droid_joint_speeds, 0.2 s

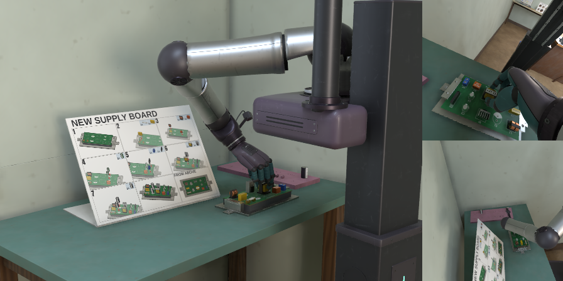R joints -46 96 -59 96 57 70 141, 383 -93 59, 5 -31 -95, -99 -17 0, 10, tips 15 29 124, 15 64 125, 6 44 69, -10 41 61, -21 40 56. Torso joints 867. Base. Camera -822 1010 513, 78 -59 -20, -60 -80 0

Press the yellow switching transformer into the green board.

[0.00, 0.01, 0.00, -0.01, 0.00, 0.00, 0.01, 1.00, 0.000, 0.000, 0.000, 0.000, 0.000, 0.000, 0.000, 0.000, 0.000, 0.000, 0.000, 0.000, 0.000, 0.000, 0.000, 0.000, 0.000, 0.000, 0.00]
